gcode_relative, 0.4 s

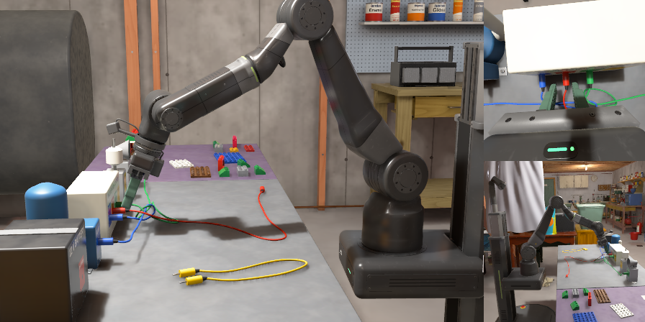R 683 94 829, 37 3 -93, 9 -100 0, 30. Base. Camera 421 1417 1189, 0 -98 -20, -100 0 -1

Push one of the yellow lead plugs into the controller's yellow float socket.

G91 G1 X-48.5 Y61.8 Z19.6 A0.0 B-0.2 C4.0 S30.4
